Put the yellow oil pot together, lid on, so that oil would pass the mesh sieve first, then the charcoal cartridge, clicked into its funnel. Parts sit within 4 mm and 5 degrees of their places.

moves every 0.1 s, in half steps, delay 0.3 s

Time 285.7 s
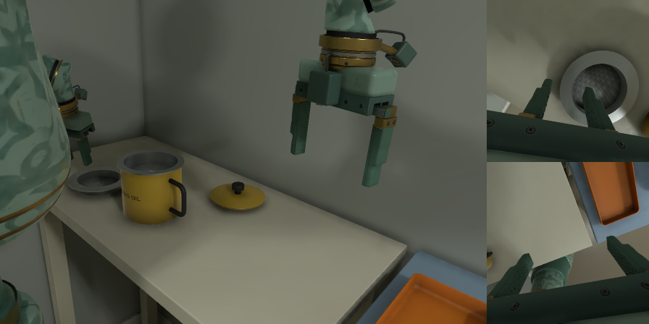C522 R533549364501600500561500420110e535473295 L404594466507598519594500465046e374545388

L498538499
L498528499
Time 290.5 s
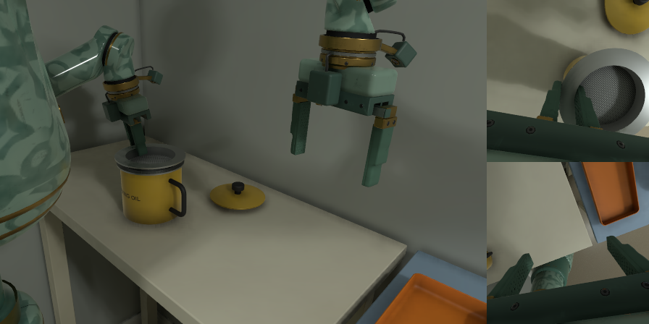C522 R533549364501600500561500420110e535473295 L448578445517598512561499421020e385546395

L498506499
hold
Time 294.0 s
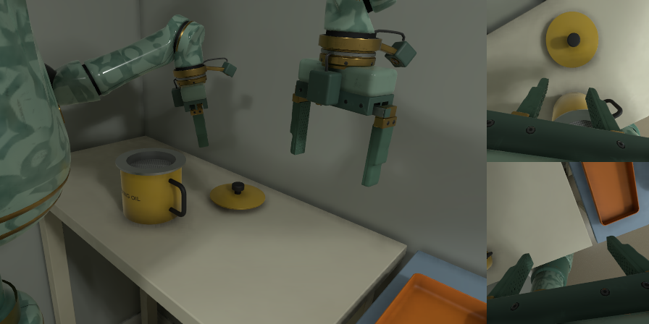C522 R533549364501600500561500420110e535473295 L484573450519598501510499401056e413538416

L545556503501520498500e552466496
L526538499501512498500e532478494
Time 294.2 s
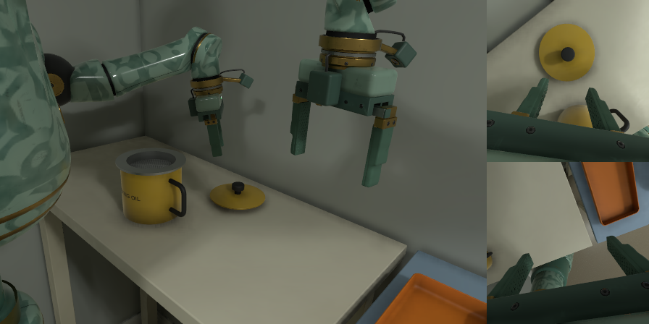C522 R533549364501600500561500420110e535473295 L493579451519598498497499400056e420535416

L510520497
hold
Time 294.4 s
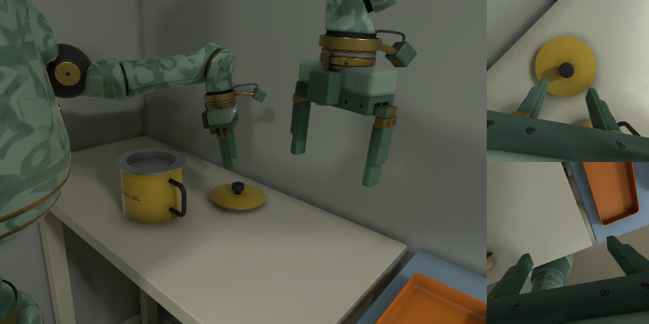C522 R533549364501600500561500420110e535473295 L499586452520598496487499401056e427530417

hold
hold
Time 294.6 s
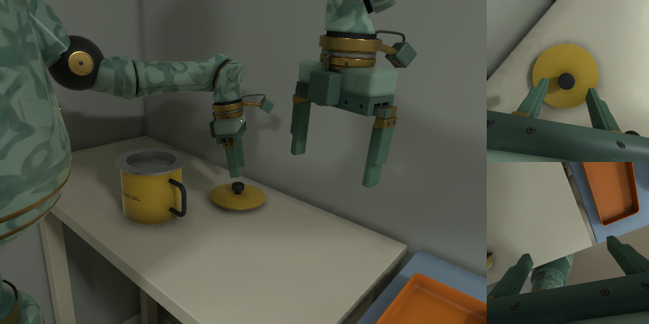C522 R533549364501600500561500420110e535473295 L503591452519598495482498402056e431528417

L503512500
L503526500
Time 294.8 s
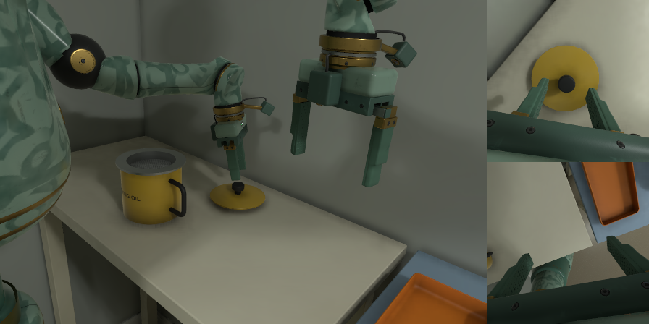C522 R533549364501600500561500420110e535473295 L503591452520598495481499402056e431527416

L502538501501500498500
L502544501
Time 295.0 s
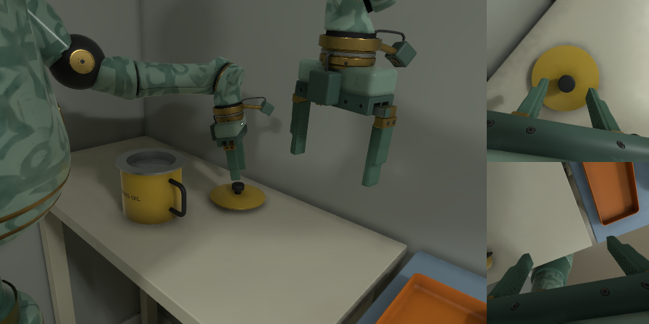C522 R533549364501600500561500420110e535473295 L503591452520598495482499402056e431527416

L502540501
L500530500
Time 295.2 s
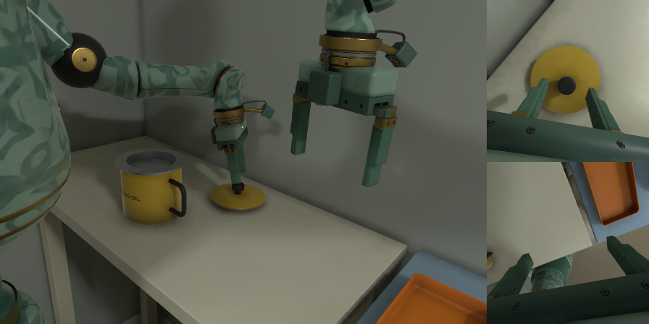C522 R533549364501600500561500420110e535473294 L503594452520598495482499402056e432527417

L498518499
hold
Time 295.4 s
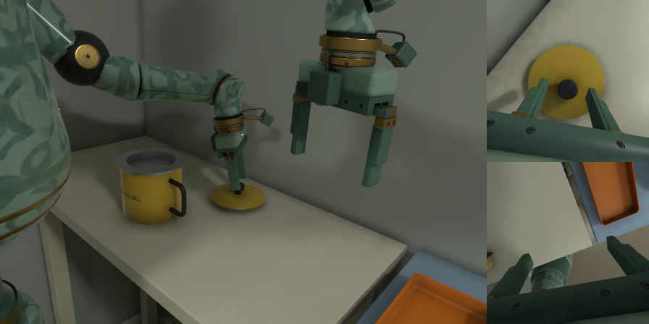C522 R533549364501600500561500420110e535473294 L503599452520598495481499402056e433525417

hold
L500498500502500501460
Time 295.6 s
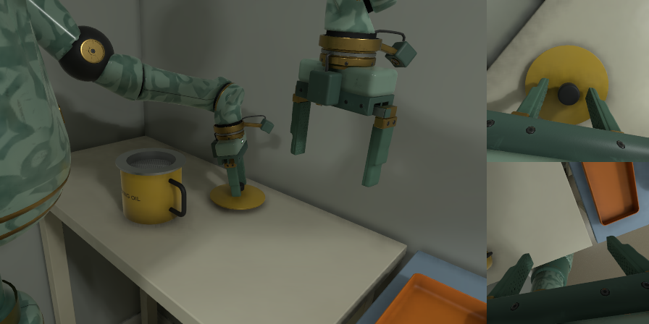C522 R533549364501600500561500420110e535473295 L504602452520598495481499402056e434524418

L500498500502500501460
L500500500500500500460
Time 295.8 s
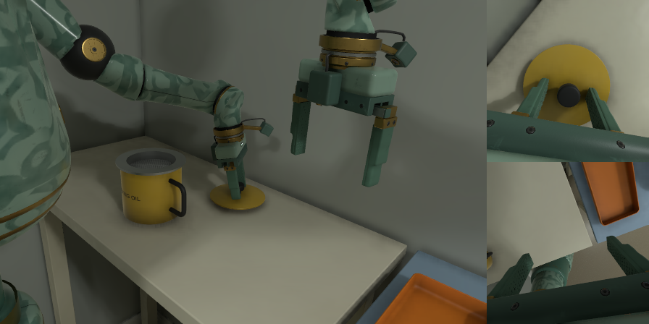C522 R533549364501600500561500420110e535473295 L504603452521598496482499402056e435524419

L497500500500500500490
L497500500500500500490
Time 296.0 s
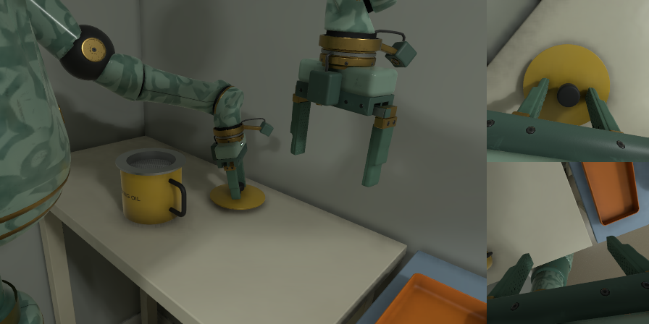C522 R533549364501600500561500420110e535473295 L504603452520598496482500402042e435523419

L500500500500500500490
L500500500
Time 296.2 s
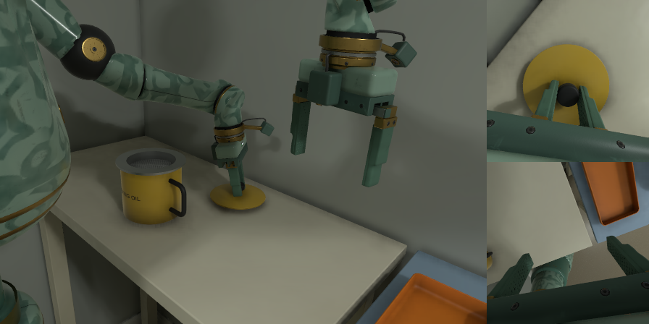C522 R533549364501600500561500420110e535473295 L504603452520598496482500402029e435523419

hold
hold
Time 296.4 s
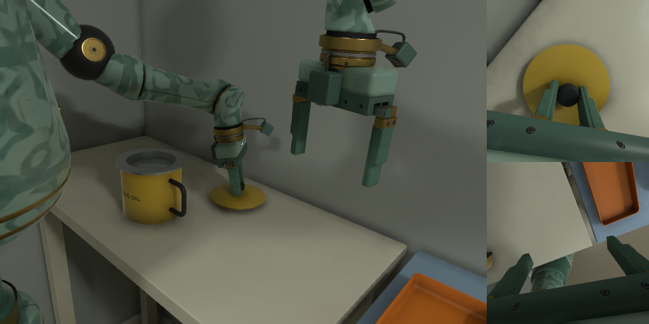C522 R533549364501600500561500420110e535473295 L504603452520598496482500402028e435524419

hold
hold
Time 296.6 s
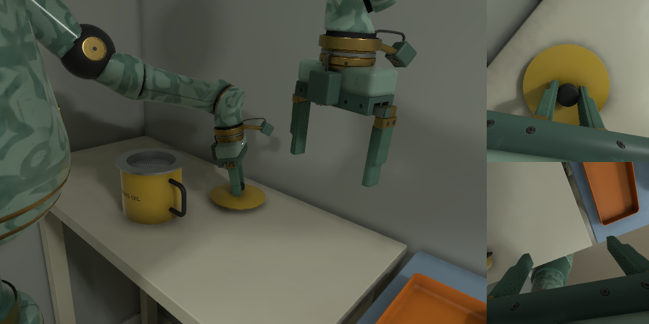C522 R533549364501600500561500420110e535473295 L504603452520598496482500402028e435523419

L498484499
L496466499
L488436496
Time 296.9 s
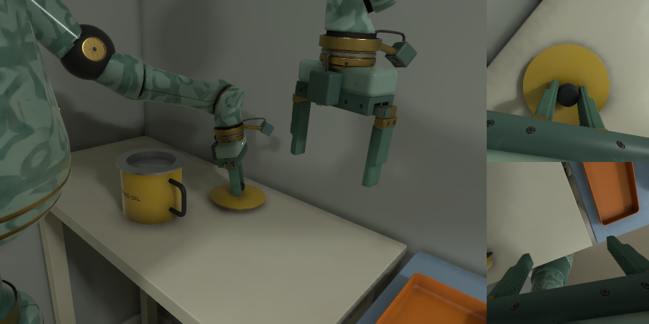C522 R533549364501600500561500420110e535473295 L504603452520598496482500402028e435523419

L477414491
L468400486
